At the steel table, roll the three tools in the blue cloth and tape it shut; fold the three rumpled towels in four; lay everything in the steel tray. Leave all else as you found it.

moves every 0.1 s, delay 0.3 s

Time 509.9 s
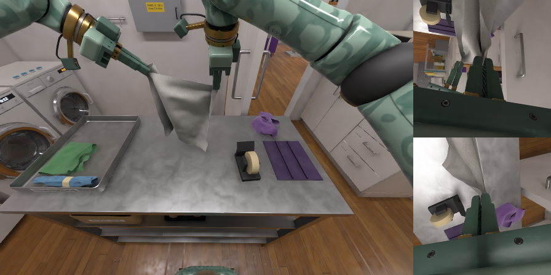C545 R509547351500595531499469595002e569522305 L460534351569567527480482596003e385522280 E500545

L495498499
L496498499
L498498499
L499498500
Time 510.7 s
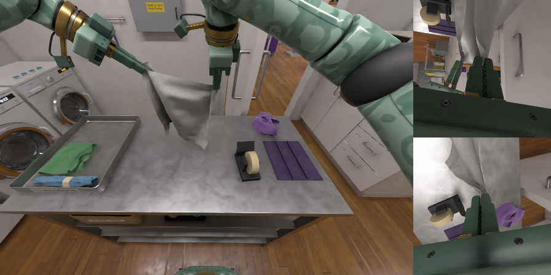C545 R509547351500595531499469595002e569522305 L457533351569567527480482596003e384522279 E500545

hold
hold
L500499499
hold
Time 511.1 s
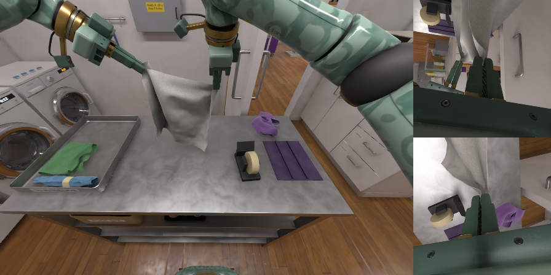C545 R509547351500595531499469595002e569522305 L457533351569567527480482596003e384523279 E500545

hold
hold
L499500499
L498500499
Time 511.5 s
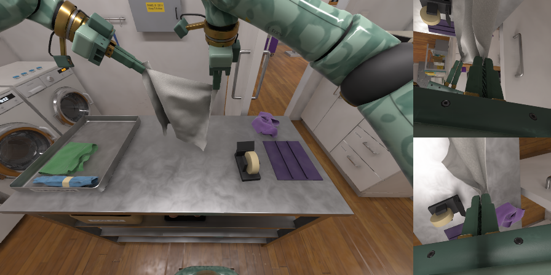C545 R509547351500595531499469595002e569522305 L457533351569567527480482596003e384523279 E500545

L497499499
L496499500
L496499500
L496500499
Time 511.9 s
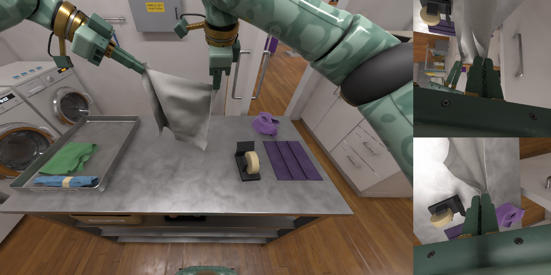C545 R509547351500595531499469595002e569522305 L457533351569567527480482596003e384523279 E500545

L496499499
L496499499
L495499499
L495499499
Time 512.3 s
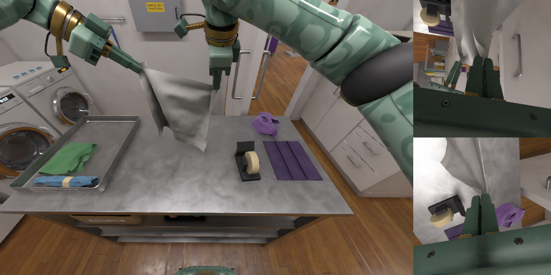C545 R509547351500595531499469595002e569522305 L455533351569567527480482596003e383523278 E500545

L496499499
L496499499
L495499499
L495500500
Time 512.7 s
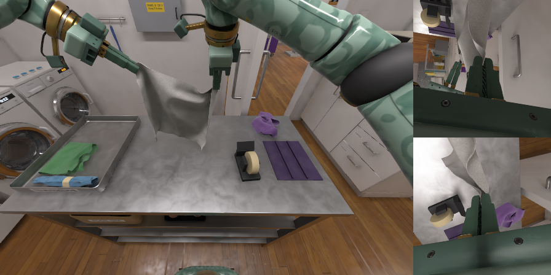C545 R509547351500595531499469595002e569522305 L453533351569567527480482596003e383523277 E500545

L496500500
L497499499
L497499499
L497499499
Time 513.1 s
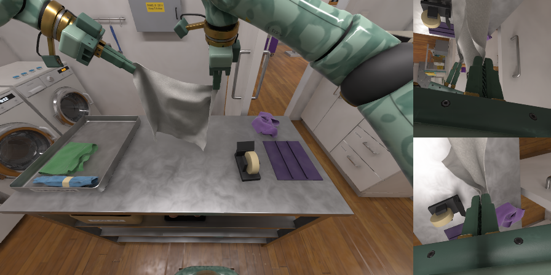C545 R509547351500595531499469595002e569522305 L451533351569567527480482596003e382524277 E500545

hold
hold
hold
hold
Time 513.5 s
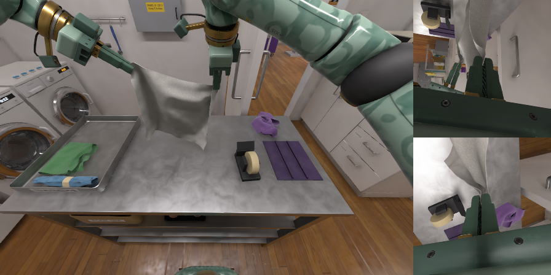C545 R509547351500595531499469595002e569522305 L449533351569567527480482596003e382524276 E500545

hold
hold
hold
hold
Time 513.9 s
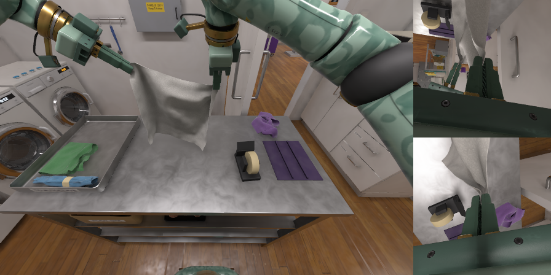C545 R509547351500595531499469595002e569522305 L449533351569567527480482596003e382524276 E500545

hold
hold
hold
hold
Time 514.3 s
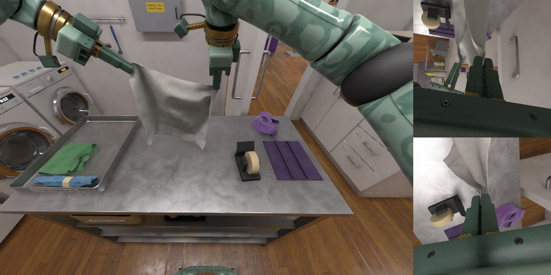C545 R509547351500595531499469595002e569522305 L449533351569567527480482596003e382524276 E500545

hold
hold
hold
hold
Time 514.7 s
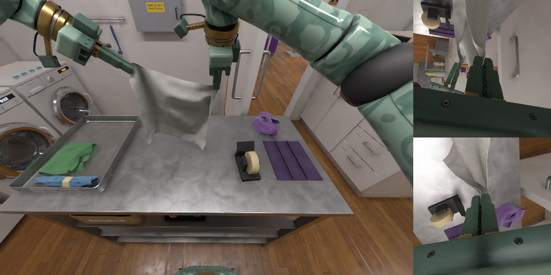C545 R509547351500595531499469595002e569522305 L449533351569567527480482596003e382524276 E500545

hold
hold
hold
hold
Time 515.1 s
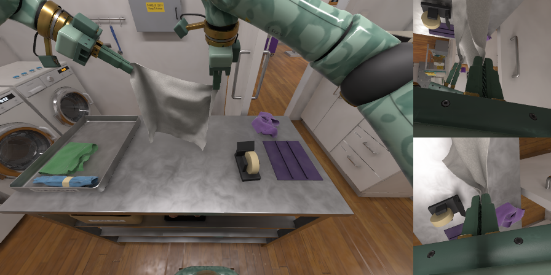C545 R509547351500595531499469595002e569522305 L449533351569567527480482596003e382524276 E500545

hold
hold
hold
hold
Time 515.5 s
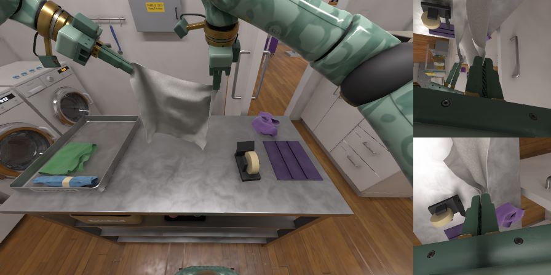C545 R509547351500595531499469595002e569522305 L449533351569567527480482596003e382524276 E500545

hold
hold
hold
hold
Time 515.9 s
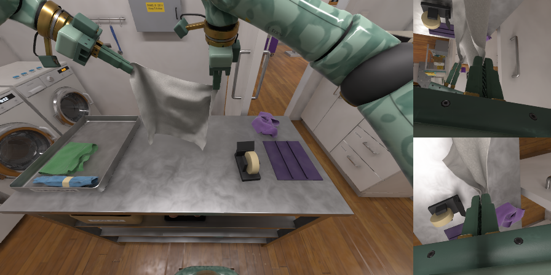C545 R509547351500595531499469595002e569522305 L449533351569567527480482596003e382524276 E500545

hold
hold
hold
hold
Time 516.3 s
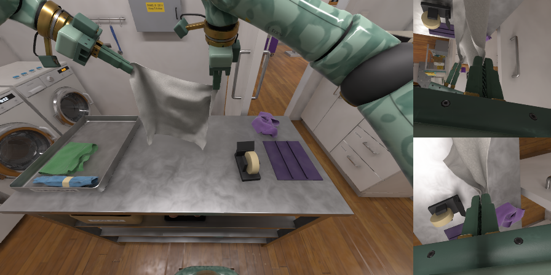C545 R509547351500595531499469595002e569522305 L449533351569567527480482596003e382524276 E500545

hold
hold
hold
hold
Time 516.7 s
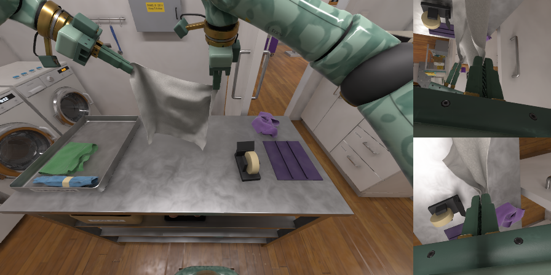C545 R509547351500595531499469595002e569522305 L449533351569567527480482596003e382524276 E500545

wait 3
B500501500
B500508500
B501519501
L497500499 B501530501
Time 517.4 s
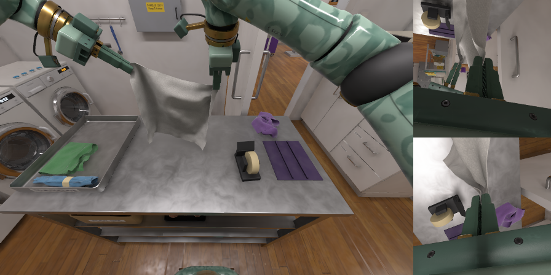C545 R509547351500595531499469595002e569522305 L449533351569567527480482596003e382524276 E500545

B501539501
B501545501
B501548501
B501548502
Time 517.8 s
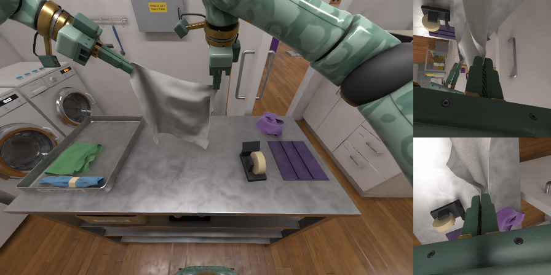C545 R508547351499595531499469595002e569522305 L449533351569567527480482596003e381524276 E500545

B501543502
B501537501
B501528500
B501517500
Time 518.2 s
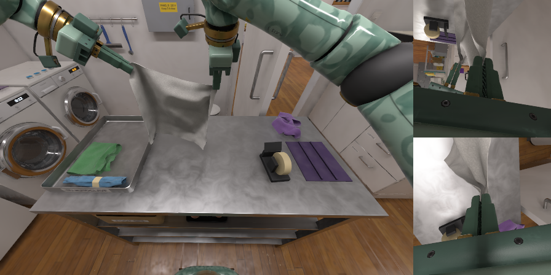C545 R509547351500595531499469595002e570522305 L449533351569567527480482596003e382524276 E500545

hold
hold
hold
hold
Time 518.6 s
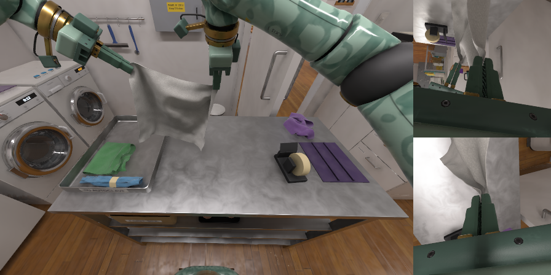C545 R509547351500595531499469595002e570522305 L449533351569567527480482596003e382524276 E500545

hold
hold
hold
hold
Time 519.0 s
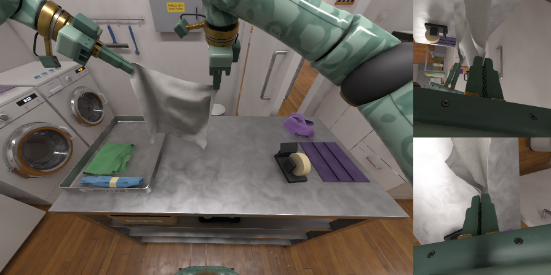C545 R509547351500595531499469595002e569522305 L449533351569567527480482596003e382524276 E500545

R502499496 L502500496500500502490
R506500492499500500500 L506502493500500504500
R512499486498500500500 L511503487500501507500
R518499481497500500500 L516505481499501511500
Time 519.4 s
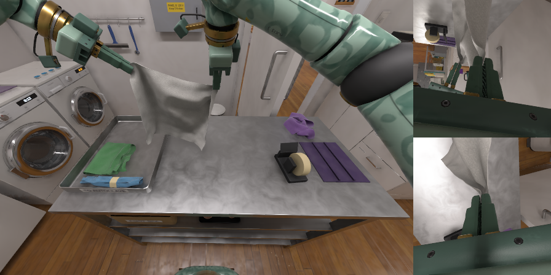C545 R509547351500595531499469595002e569522305 L449533351569567527480482596003e382524276 E500545

R521499476497501500500 L520506476499501514500
R524499473496501500500 L522506474499501515500
R525498472496500500500 L522507473498501516500
R524498472496500499500 L522507473498502516500
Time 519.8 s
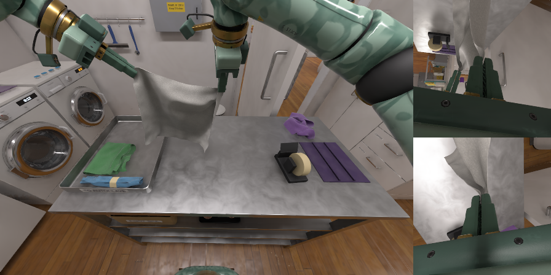C545 R513547346499596530499470596002e576520303 L454535345562574526483481597002e382521276 E500545

R524499472496501499500 L521507472498502516500
R523499471496501500500 L520506472498501515500
R518499469496500500500e521495488 L516506470498501514500
R513500467496500499500e516496490 L511507467498501513500
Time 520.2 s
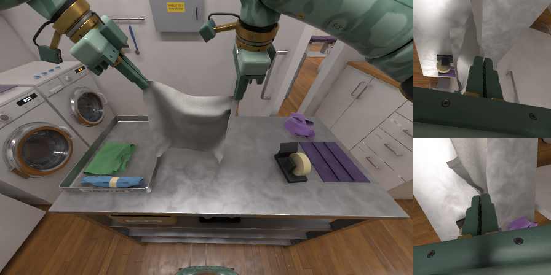C545 R524546334500597526500474597002e589517299 L464538334543587523489479597002e387513278 E500545

R507502464496500499500 L505507465498501511500
R503503463 L501507464498501510500e507482492
R501502463497500500500 L499506464498501509500
R501502462497500500500 L499506463498501509500
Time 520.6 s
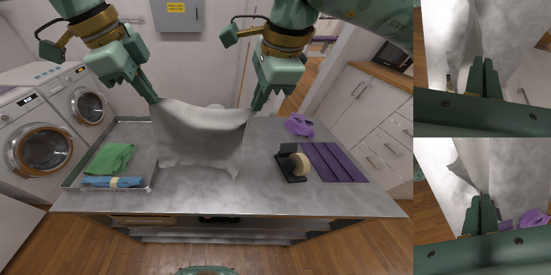C545 R531546321500598521500479598002e598515294 L471542321523595521494480598002e394504280 E500545

R501503462497500500500 L499506463498500509500
R500504462 L499506463497500508500
R500503462498500500500 L499505462497501505500
R500504463497500500500 L499505462498501503500
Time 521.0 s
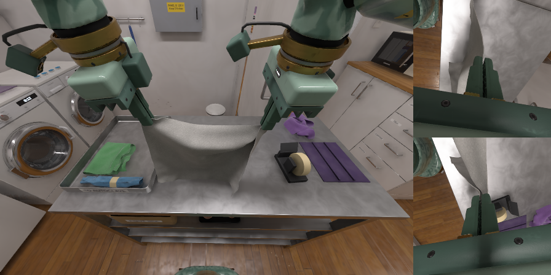C545 R532547305500598518500482598002e602511289 L471545305509598518498482598002e397497276 E500545

R500507466e500496498 L500507466498500502500
R500511471497500500500e497499501 L500511472497500501500
R500519479496500500500e497506505 L501519479496500499500
R500526487496500500500e498516510 L500525486496500499500
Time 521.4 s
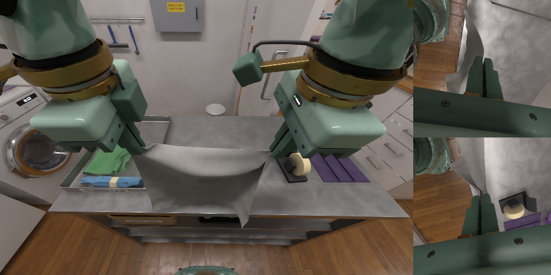C545 R532549289500599516500484599002e604506286 L471548289500599516500484599002e399491272 E500545

R500528493496500500500 L500527493496500500500
R500526496496500500500 L500526497496500500500
R500518498497500500500 L500519499
R500511499 L500511499499501499500
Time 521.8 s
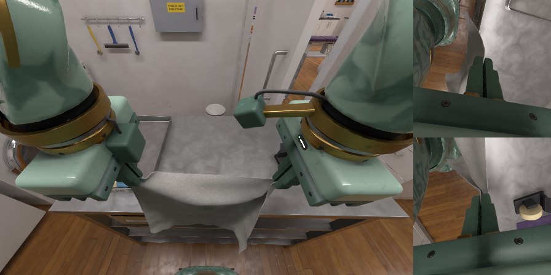C545 R532557280500599512500488599002e603509289 L471556279500599512500488599002e400491273 E500545

R500505499499500500500 L500505499
L500501499499500500500
hold
hold
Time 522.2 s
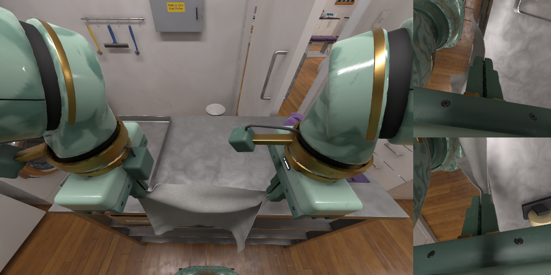C545 R532566279500600507500493600002e603516291 L471565279500600508500492600002e401495278 E500545

hold
hold
R500499500 L500500500
R499499500 L499500500
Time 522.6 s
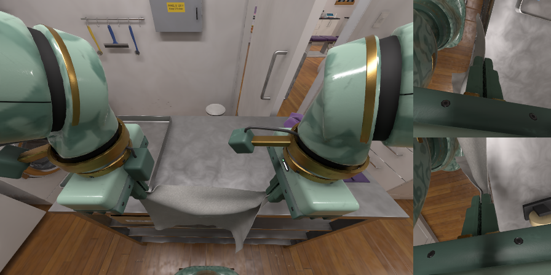C545 R532566279500600507500493600002e603516292 L471565279500600507500493600002e400496278 E500545

hold
R500500500
hold
hold
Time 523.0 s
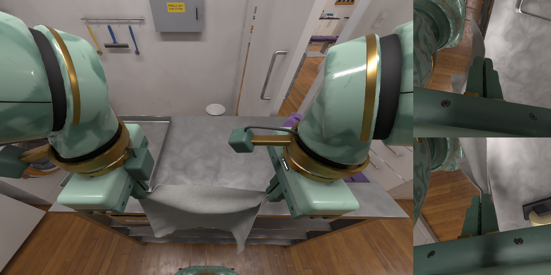C545 R532566279500600507500493600002e602516292 L471565279500600507500493600002e400496278 E500545

hold
hold
hold
hold
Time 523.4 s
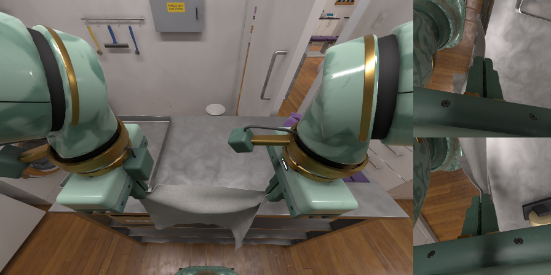C545 R532566279500600507500493600002e602516292 L470565279500600507500493600002e400496278 E500545

hold
hold
hold
hold
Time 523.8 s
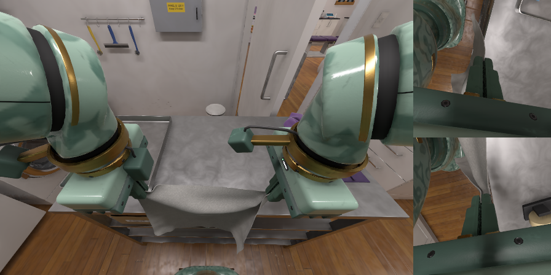C545 R532566279500600507500493600002e603516292 L470565279500600507500493600002e400496278 E500545

hold
hold
hold
hold
